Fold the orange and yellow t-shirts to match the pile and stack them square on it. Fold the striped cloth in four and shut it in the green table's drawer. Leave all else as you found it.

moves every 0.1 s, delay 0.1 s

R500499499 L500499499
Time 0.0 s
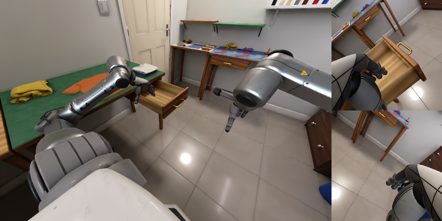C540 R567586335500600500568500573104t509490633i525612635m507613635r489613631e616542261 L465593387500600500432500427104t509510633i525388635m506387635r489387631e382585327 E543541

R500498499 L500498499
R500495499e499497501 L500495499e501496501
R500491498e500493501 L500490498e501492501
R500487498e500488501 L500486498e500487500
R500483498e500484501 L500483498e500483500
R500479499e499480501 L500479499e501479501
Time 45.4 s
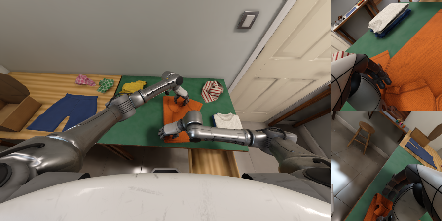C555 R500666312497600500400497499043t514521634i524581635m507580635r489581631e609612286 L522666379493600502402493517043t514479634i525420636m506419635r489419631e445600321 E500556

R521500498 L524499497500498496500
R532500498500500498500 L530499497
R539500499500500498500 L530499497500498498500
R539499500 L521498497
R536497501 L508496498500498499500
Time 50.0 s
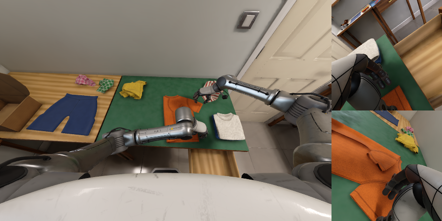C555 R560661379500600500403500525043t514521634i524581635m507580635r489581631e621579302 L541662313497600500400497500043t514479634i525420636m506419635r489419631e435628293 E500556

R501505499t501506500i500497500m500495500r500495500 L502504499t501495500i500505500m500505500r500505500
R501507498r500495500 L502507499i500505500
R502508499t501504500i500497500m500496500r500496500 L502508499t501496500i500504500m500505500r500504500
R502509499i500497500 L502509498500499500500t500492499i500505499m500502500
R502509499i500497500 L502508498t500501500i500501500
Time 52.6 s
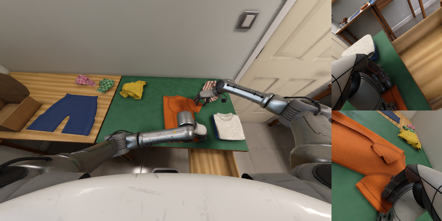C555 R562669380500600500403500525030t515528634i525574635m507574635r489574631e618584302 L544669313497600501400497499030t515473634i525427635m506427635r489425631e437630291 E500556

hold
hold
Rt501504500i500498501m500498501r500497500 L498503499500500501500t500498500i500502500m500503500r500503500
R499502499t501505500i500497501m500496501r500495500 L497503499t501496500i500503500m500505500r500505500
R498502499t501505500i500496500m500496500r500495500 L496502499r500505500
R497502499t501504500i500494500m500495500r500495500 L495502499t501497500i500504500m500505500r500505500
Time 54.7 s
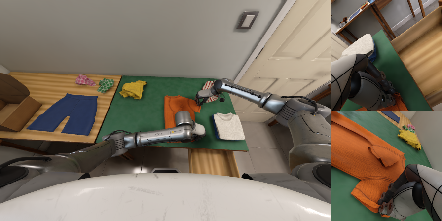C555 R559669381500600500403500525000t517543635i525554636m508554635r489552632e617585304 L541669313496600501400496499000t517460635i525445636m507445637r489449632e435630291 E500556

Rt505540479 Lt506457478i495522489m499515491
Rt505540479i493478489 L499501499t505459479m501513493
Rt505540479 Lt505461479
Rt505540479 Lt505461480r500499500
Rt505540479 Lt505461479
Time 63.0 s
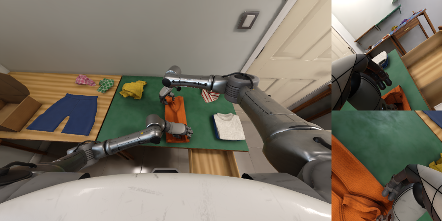C555 R502660380538592509410539480038t514523634i525577635m507578635r489578631e570579331 L523664312536593500407536500038t514477634i525422635m507422635r489422632e403630277 E500556

L500499499500500501500
hold
L500499499
R500500499500500501500 L500500499500500501500
R500501498499499505500e502500500 L500501499500500504500
R501502497498499508500 L499501499500500508500
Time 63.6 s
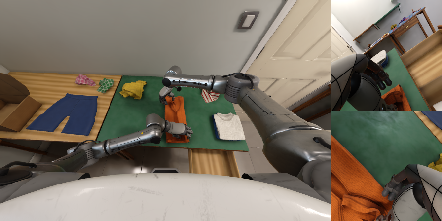C555 R502660380537593508409538480038t514523634i525577635m507578635r489578631e571579331 L523664312534594500406534500038t514477634i525422635m507422635r489422632e403630277 E500556

R502502496498499510500 L498501499500500510500
R502503495497499511500 L496501499500500511500
R500503495497499512500 L494501499500499512500
R498503495497499513500 L492500499500499513500
R498503494497499513500 L490500499500500514500
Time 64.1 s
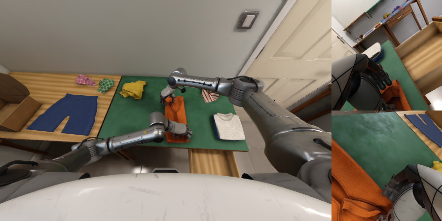C555 R501662378520598505405521477038t514523634i525577635m507578635r489578631e576582328 L520665312518598500402518499038t514476634i525422635m507422635r489422632e407629281 E500556

R494503493497499513500 L487500499500500514500
R482503493497499510500 L482500499500500510500
R471501493498500506500 L477498499500499506500
R471497492499503503500 L473497499500497503500
R482492489499507501500 L472493499499493502500
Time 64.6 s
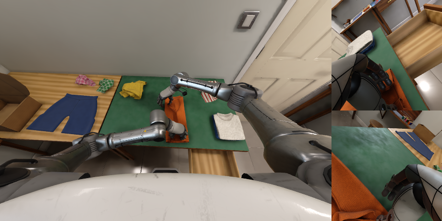C555 R493664375501600500403501475038t514523634i525577635m507578635r489578631e575588325 L511665312499600500400499499038t514476634i525422635m507422635r489422632e405627286 E500556

R501480486499512501500 L473486499499488500500
R516469484499516501500 L475479499499484499500
R526463481498518501500e549483490 L478476499499481498500
R529465478498518500500e548483487 L481477499498481498500
R530474477498518500500 L486483499498483499500
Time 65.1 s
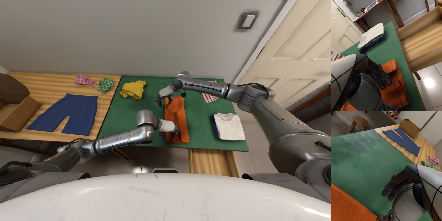C555 R495653368500600498400500497038t514523634i525577635m507578635r489578631e589585322 L498658312500600498403499476038t514476634i525422635m507422635r489422632e395626277 E500556

R531485476497517500500 L490489498499484499500
R535490474497517501500 L493492498499485499500
R538492472498517501500 L495494497499485500500
R539493470498518501500 L496495498499485500500
R537495469498517500500 L496495498499486499500
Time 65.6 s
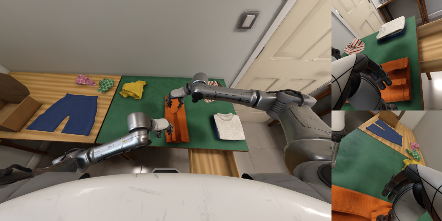C555 R511644356498600495404499528038t514523634i525577635m507578635r489578631e612583309 L493652312503600495413500450038t514476634i525422635m507422635r489422632e395630267 E500556

R533496469498517500500 L496496498499486499500
R528498469498517500500 L497498498498486499500
R521499469498517501500 L498499499499486500500
R516502468498517501500 L500500499499487499500
R512505465498517501500 L501501498500487499500
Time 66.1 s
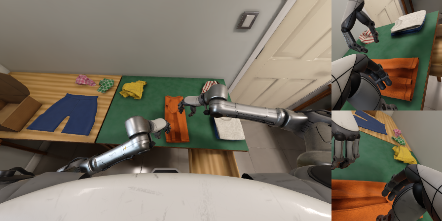C555 R526642341494600493417499555038t514523634i525577635m507578635r489578631e628586289 L491650312506600494429500430038t514476634i525422635m507422635r489422632e399635259 E500556

R509507464499518501500 L502502498500487498500
R507510464499517501500 L503503498500487498500
R505512465499517501500 L504504498500488499500
R503514468499516501500 L504506498500489499500
R501514472499515501500 L505506499500489499500
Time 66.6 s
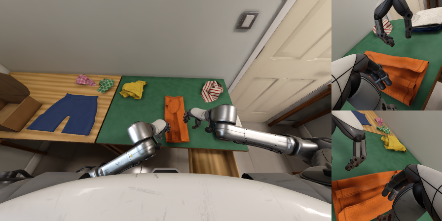C555 R531646324489599494437498578038t514523634i525577635m507578635r489578631e632598268 L493651311511599495447501415038t514476634i525422635m507422635r489422632e407639250 E500556

R499515477499514501500 L506507499500490499500
R497516482500513500500 L506508498500491499500
R493518486500512500500 L507512498501492499500
R490520489501511500500 L508514499501492499500
R489521491501510500500 L509515499501493500500
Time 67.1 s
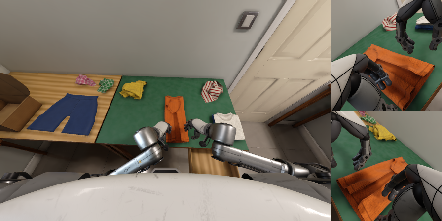C555 R530655313485599496460498592038t514523634i525577635m507578635r489578631e623615248 L497657311513599497463502407038t514476634i525422635m507422635r489422632e416643241 E500556

R491518493501508499500 L508513498501494500500
R494510496 L505508498
hold
hold
hold
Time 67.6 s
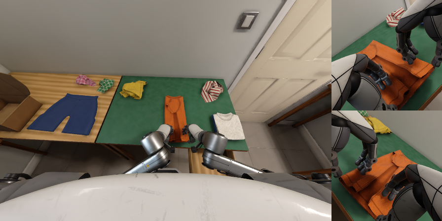C555 R527661312486599498468497595038t514523634i525577635m507578635r489578631e618621244 L500661311514599499470503405038t514476634i525422635m507422635r489422632e420643239 E500556

hold
hold
L498500499
L498500500
hold
hold
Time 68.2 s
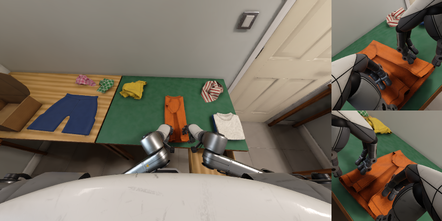C555 R527661312486599498468497595038t514523634i525577635m507578635r489578631e618621243 L499661311514599499470503405038t514476634i525422635m507422635r489422632e419643238 E500556

R499500499 L499499499
hold
R498502499 L500502499
R496505499500501499500 L501505498500499501500
R495508499500502499500 L503508498500498501500
R495510498500502498500 L504510498500498502500
R495510498501502498500 L504510498501498502500
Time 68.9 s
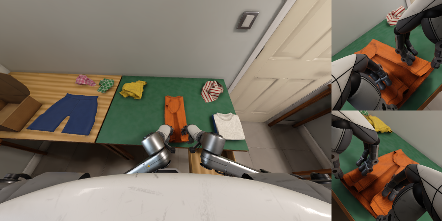C555 R526664311487599498470498595038t514523634i525577635m507578635r489578631e615623243 L500664311513599499471502404038t514476634i525422635m507422635r489422632e421643237 E500556

R495509499501502498500 L503509498501498501500
R497506499 L502506498
hold
R499500499
hold
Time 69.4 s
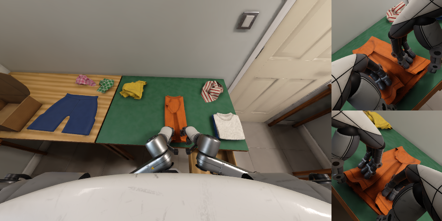C555 R525667311489599499472498596038t514523634i525577635m507578635r489578631e612625241 L502667311511599500473503404038t514476634i525422635m507422635r489422632e422644236 E500556

hold
R499500499 L499500499
R499501499 L499501499
L500502500
R499501499 L500503500
L500502499
L499502499
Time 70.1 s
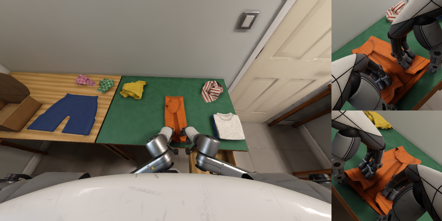C555 R524668311489599499472498596038t514523634i525577635m507578635r489578631e612626241 L502668311511599500473503404038t514476634i525422635m507422635r489422631e422644236 E500556

R499501499 Lm500501501r500499500
L499501499
L500501499
R500500499 L500502499
R500501499
hold
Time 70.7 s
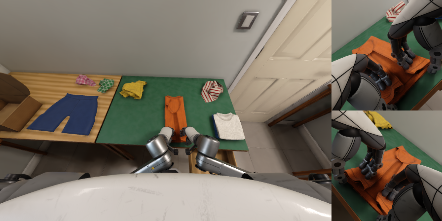C555 R524669311489599499472497596038t514523634i525577635m507578635r489578631e612626241 L502669311511599500473503404038t514477634i525422635m507423635r489422631e422644236 E500556

hold
Rt500501500 Lt500499500m500501500r500501500
R499500500t501504500i500497500m500497500r500497500 Lt501495500i500504500m500504500r500504500
R499500501t501505500i500496500m500496500r500496500 L500502500t501495500m500505500r500505500
R498500502t501505500i500496500r500496500 L500502501t501495500i500504500r500505500
R498500502t501504500i500496500m500496500r500496500 L500501502t501496500i500504500m500504500r500505500
R498500502t501504500i500496500m500496501r500496500 L500502501t501496500i500504500m500504501r500505500
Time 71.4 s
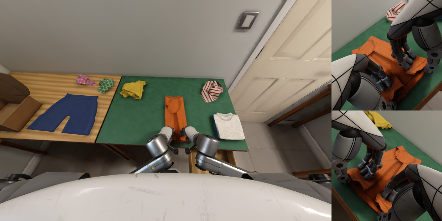C555 R524669312489599499472497596028t515529634i525573635m507574635r489574631e612626242 L502669312511599500473503404027t515471634i525427635m507428635r489427631e422644236 E500556

R499501502t501504500i500496500m500497501r500496500 L500502501t501496500i500504500m500504501r500505500
R499502502t501504500i500496500m500496500r500496500 L500502501t501496500i500504500m500504501r500505500
R499502501t501504500i500496500m500496500r500496500 L500502501t501496500i500504500m500504500r500506500
R498501501t501504500i500496500m500496500r500496500 L500503501t501496500i500505500m500504500r500506500
R498501502t501504500i500495500m500497501r500496500 L500502501t501496500i500505500m500504500r500506500
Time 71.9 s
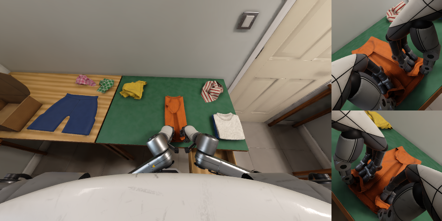C555 R524669313489599500472497596016t516535634i525567635m507567634r489567631e611626243 L502669313511599500473503404015t516465634i525433635m507434635r489436632e423644237 E500556

R499502502t501504500i500495500m500497501r500496500 L500502501t501495500i500505500r500506500
R499502502t501504500i500495500m500497501r500496500 L500502502t501495500i500505500m500503501r500506500
Rt501504500i500495500m500497501r500496500 Lt501495500i500505500m500503501r500506499
Rt501504500i500495500m500496501r500496500 Lt501494500i500506500m500503501r500507499
Rt501505500i500494500m500496501r500496500 L499503499t501494500i500506500m500503501
